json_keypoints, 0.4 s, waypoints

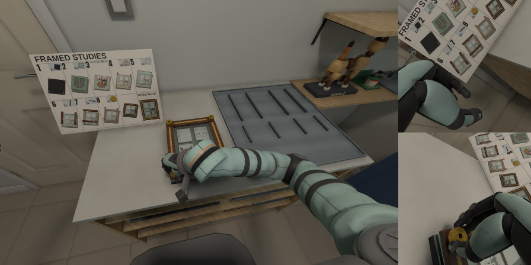R 364 10 58, 2 3 -100, 76 65 3, 16, tips 11 24 104, 20 53 105, 4 54 105. L 436 443 177, 0 0 -100, -97 25 0, 11, tips 13 -23 104, 13 -56 105, 6 -36 62. Base. Head -12 42. Camera 140 -15 512, 63 -15 -76, -20 -98 3
{"right": {"points": [361.8, 6.2, 177.9, 350.3, -2.1, 57.4, 377.9, 21.3, 58.6], "thumb": [11.4, 24.4, 103.9], "index": [19.9, 52.6, 105.2], "middle": [4.4, 53.7, 104.7]}, "left": {"points": [435.7, 443.4, 296.8, 421.3, 446.7, 176.8, 450.9, 439.1, 176.9], "thumb": [12.6, -23.0, 104.3], "index": [12.6, -55.9, 105.0], "middle": [5.7, -36.4, 62.1]}, "base": [0.0, 0.0, 0.000], "head": [-0.201, 0.742]}

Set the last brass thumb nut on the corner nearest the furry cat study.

{"right": {"points": [361.9, 6.2, 177.3, 349.4, -3.6, 56.7, 378.4, 22.8, 57.9], "thumb": [11.5, 22.2, 104.1], "index": [19.9, 54.6, 105.2], "middle": [4.2, 55.9, 104.6]}, "left": {"points": [435.7, 443.4, 296.9, 421.4, 446.6, 176.8, 450.7, 439.1, 176.9], "thumb": [12.7, -23.3, 103.9], "middle": [5.7, -36.4, 62.2]}}
